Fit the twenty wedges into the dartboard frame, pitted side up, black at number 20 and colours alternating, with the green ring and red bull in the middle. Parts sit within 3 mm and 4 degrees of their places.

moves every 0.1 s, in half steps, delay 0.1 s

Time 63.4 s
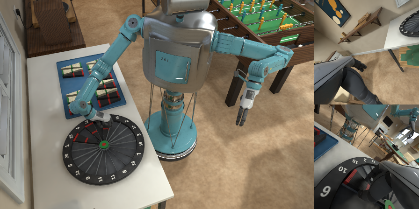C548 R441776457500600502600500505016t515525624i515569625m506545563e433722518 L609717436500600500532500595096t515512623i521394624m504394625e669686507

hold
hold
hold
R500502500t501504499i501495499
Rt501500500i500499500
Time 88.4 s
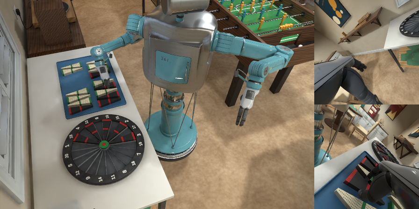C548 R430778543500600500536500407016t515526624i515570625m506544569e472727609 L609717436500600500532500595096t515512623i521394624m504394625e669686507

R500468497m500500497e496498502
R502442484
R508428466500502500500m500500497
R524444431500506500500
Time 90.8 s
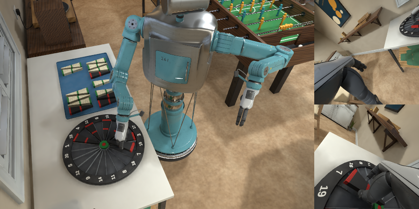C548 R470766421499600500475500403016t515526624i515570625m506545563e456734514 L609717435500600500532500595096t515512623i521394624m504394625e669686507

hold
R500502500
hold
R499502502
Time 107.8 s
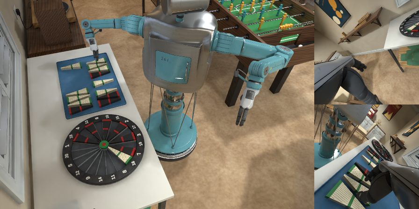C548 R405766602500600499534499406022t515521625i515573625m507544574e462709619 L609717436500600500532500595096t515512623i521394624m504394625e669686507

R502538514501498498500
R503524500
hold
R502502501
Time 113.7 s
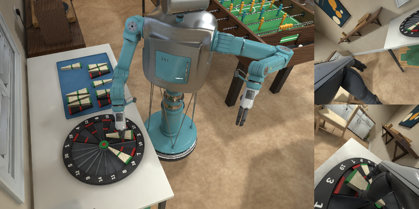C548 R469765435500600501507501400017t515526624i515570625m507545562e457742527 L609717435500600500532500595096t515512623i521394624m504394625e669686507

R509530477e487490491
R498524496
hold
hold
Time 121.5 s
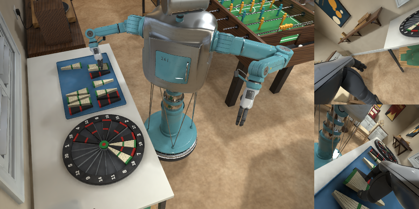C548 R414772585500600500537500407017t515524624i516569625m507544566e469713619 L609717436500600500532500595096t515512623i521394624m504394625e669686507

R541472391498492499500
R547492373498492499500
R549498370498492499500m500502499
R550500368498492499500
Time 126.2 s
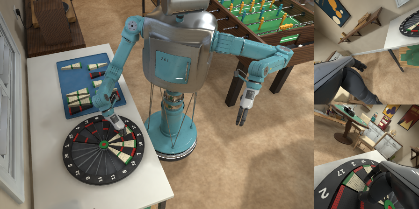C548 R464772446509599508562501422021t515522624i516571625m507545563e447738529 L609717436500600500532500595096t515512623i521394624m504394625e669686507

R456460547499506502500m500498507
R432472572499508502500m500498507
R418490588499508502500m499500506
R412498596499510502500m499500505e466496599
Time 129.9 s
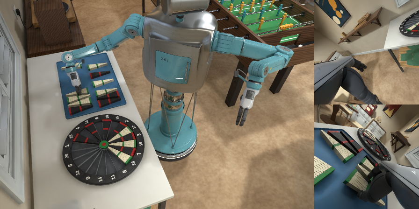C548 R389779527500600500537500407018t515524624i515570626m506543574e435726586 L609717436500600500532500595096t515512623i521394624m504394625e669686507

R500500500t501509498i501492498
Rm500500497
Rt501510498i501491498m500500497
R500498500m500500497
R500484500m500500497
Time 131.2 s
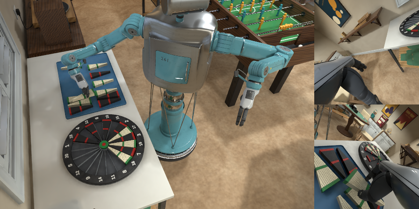C548 R407764506499600501561501421016t515525624i515569625m506544564e430724582 L609717436500600500532500595096t515512623i521394624m504394625e669686507

R596500390498456499500e486518401
R596500390498458499500e493518391
R595500391498458499500e503516381
R595500388498458499500
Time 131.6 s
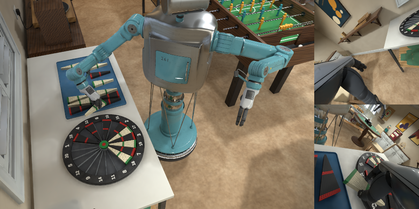C548 R427764483500600501582501443016t515525624i515569625m506545563e426727562 L609717436500600500532500595096t515512623i521394624m504394625e669686507

R592500392498460499500
R585506401498464499500
R572514419498468499500
R544524450500480500500
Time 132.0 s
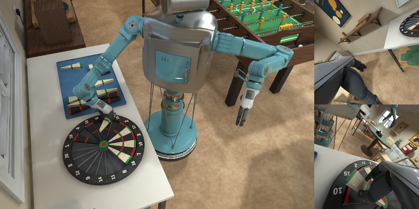C548 R445765461500600500595500469016t515525624i515569625m506545563e431729536 L609717435500600500532500595096t515512623i521394624m504394625e669686507

R518528479
R504520495
R502508501497500500500
hold
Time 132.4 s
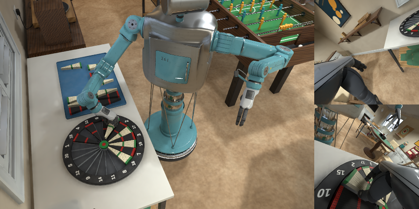C548 R449770456500600501597500474016t515525624i515569625m506545563e435729527 L609717436500600500532500595096t515512623i521394624m504394625e669686507

hold
hold
R500502497510498497500
R501506496518498496500
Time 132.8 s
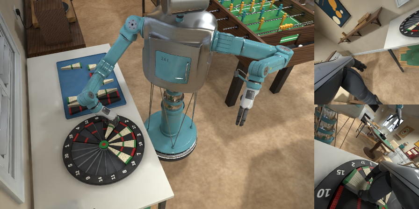C548 R449770456500600500597500475016t515525624i515569625m506545563e435729528 L609717436500600500532500595096t515512623i521394624m504394625e669686507

R502512494518498496500
R499516494515500496500
R498516496
R499512494
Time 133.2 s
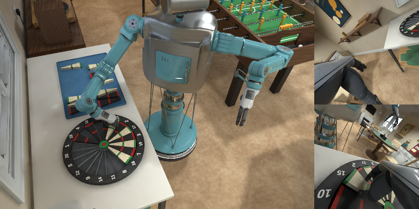C548 R450772455504599513597500476016t515525624i515569625m506545563e436727521 L609717436500600500532500595096t515512623i521394624m504394625e669686507

R500508497
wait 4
R500502500t500505499i501495499
Rt500499500i500499500
R500504500i500501500
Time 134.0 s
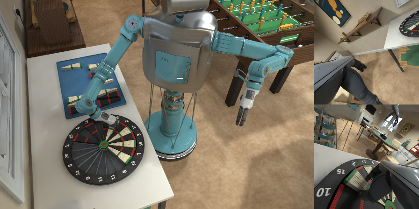C548 R450774455503599513597500475016t515525624i515569625m506545563e437726520 L609717436500600500532500595096t515512623i521394624m504394625e669686507

Rt500498500i500502500
Rt500498500i500502500
R500500500i500502500
R500488500t500497500
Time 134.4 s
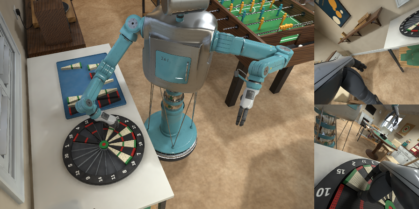C548 R450774455503599512597500475019t515524624i515571625m506545563e437726520 L609717436500600500532500595096t515512623i521394624m504394625e669686507

R498472506
R488458533500506500500m500499504
R476452569500514500500m500499507
R464460603497520500500m500499507
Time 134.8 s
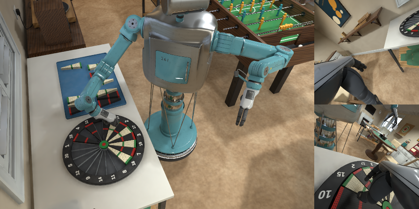C548 R449769457503599512597500474022t515521624i515572625m506544564e435727523 L609717435500600500532500595096t515512623i521394624m504394625e669686507

R455472621497524500500m500500506
R453478632497526500500m500500504e471500650
R453480632497526500500e483490651
R453484632499524502500m500500502e496480651
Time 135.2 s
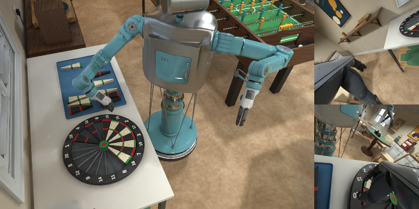C548 R440762481504600509591500458022t515521624i515573625m506543573e427729551 L609717436500600500532500595096t515512623i521394624m504394625e669686507

R453488632500524500500e513478644
R453490632500526500500e536482633
R454494633499526502500
R453498632499526502500
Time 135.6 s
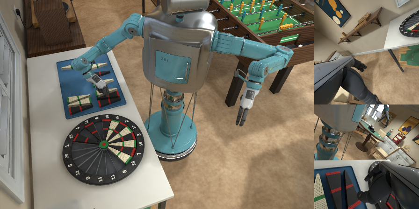C548 R431758509505600506582500442022t515521624i515573625m506543574e430725581 L609717436500600500532500595096t515512623i521394624m504394625e669686507

R453500632499526502500
R452506633499526502500e566474589
R453510634500526503500e562466581
R452512633500526503500e560470564
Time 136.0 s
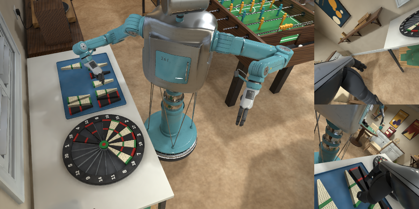C548 R422758536504600503569499428022t515521624i515573625m506543574e445721602 L609717436500600500532500595096t515512623i521394624m504394625e669686507

R452514633499526504500
R453518634499526504500
R453522634500526503500
R454524630500526503500
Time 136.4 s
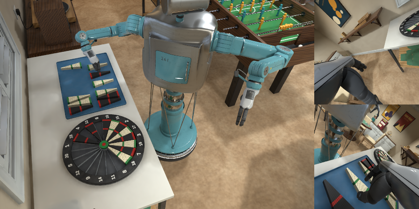C548 R412761564502600501555499416022t515521624i515573625m506543574e456716613 L609717436500600500532500595096t515512623i521394624m504394625e669686507

R457526622500524503500
R467536602500520503500
R474544575500514503500
R486544542500508503500
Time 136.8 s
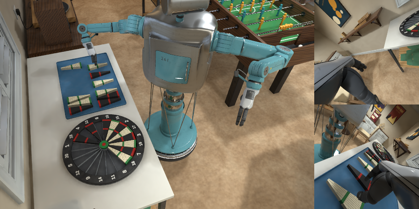C548 R403766589501600499540499408022t515521624i515573625m506543574e459714616 L609717436500600500532500595096t515512623i521394624m504394625e669686507

R497538515502504501500
R502522501
R500508500
R500502500
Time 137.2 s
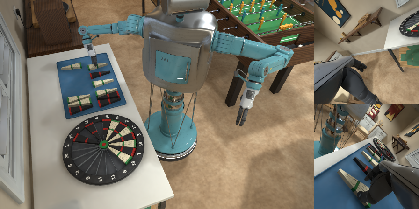C548 R402773594500600500536500407022t515521624i515573625m506543574e458715614 L609717436500600500532500595096t515512623i521394624m504394625e669686507

hold
hold
hold
R500518500
R499532502500498500500
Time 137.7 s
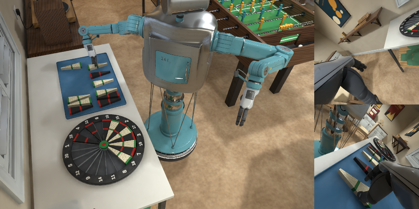C548 R402774594500600500536500407022t515521624i515573625m506543574e458715614 L609717436500600500532500595096t515512623i521394624m504394625e669686507

R499526502
hold
hold
hold
Rt500504500i500495500
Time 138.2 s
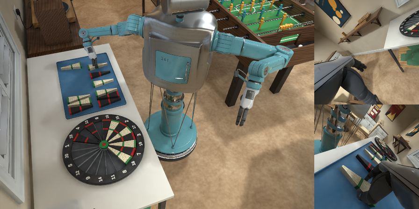C548 R401778594500600500537500407022t515521624i515573625m506543574e457717613 L609717436500600500532500595096t515512623i521394624m504394625e669686507

R500502500
Rt500504500i500495500
Rt499500500i500498499
Rt500504499i501494498m500500498
Rt501507499i501492498m500500497
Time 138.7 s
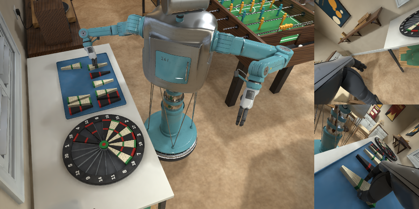C548 R401778594500600500537500407018t515523624i515569626m506543574e457717613 L609717436500600500532500595096t515512623i521394624m504394625e669686507

Rt501508499m500500497
Rm500500497
Ri501492499m500500497
R500498500m500500497
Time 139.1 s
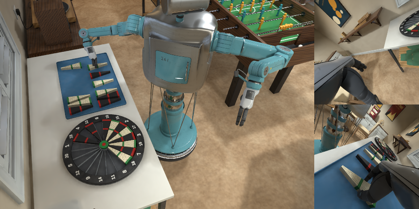C548 R401778594500600500537500407016t515524624i516568625m506543571e457717613 L609717436500600500532500595096t515512623i521394624m504394625e669686507

R500486500t501508498m500500497
R500470497m500500497
R501444486500504500500m500500497
R503428465500510500500
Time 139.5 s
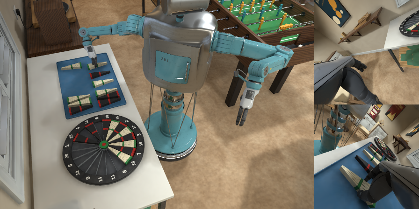C548 R401775594500600500537500407016t516524624i516568626m506543567e457716614 L609717436500600500532500595096t515512623i521394624m504394625e669686507

R505442426500524500500m500501498
R506470390500536500500
R509490370498542499500
R511498364498542499500m500501498
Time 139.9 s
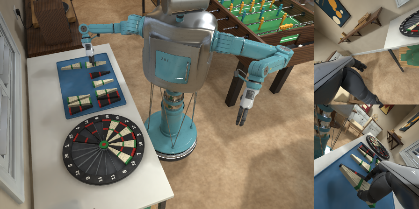C548 R402764580500600501522501402017t516524624i516568626m506544564e462717615 L609717436500600500532500595096t515512623i521394624m504394625e669686507

R515500362498542499500
R518502361497544500500
R519500363497544500500
R521500364499544502500e501554441
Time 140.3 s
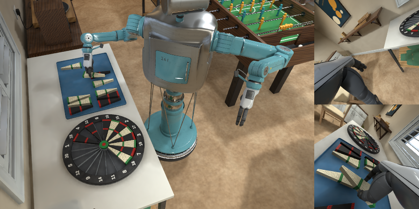C548 R405764551500600501491501400017t516524624i516568626m506545562e465726608 L609717436500600500532500595096t515512623i521394624m504394625e669686507

R525502365499544502500e499560427
R528500364497544500500e497560416
R531500367498544499500e498558402
R533498368500544500500e504556386
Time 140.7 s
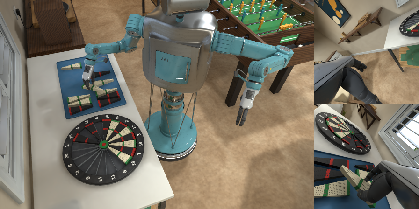C548 R410764523500600501460501408017t516524624i516568626m506545562e464737594 L609717436500600500532500595096t515512623i521394624m504394625e669686507

R537498368499544502500e509550377
R539498370499544502500e498534384
R542500372500544500500e491520387
R544500373500544500500e487508386
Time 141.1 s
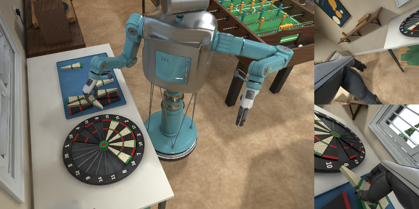C548 R417764494501600500433501426017t516524624i516568626m506545562e464747569 L609717435500600500532500595096t515512623i521394624m504394625e669686507

R548500374499542502500e485498385
R549500377499542502500e480488386
R545506392499538502500e480480396
R536514410499530502500e487478416
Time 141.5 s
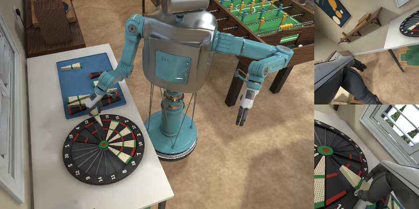C548 R427764468500600500413501450017t516524624i516568626m506545562e460747545 L609717436500600500532500595096t515512623i521394624m504394625e669686507

R522524447500518500500e489484454
R510528480e493494490
R501520498
R499508502498500499500
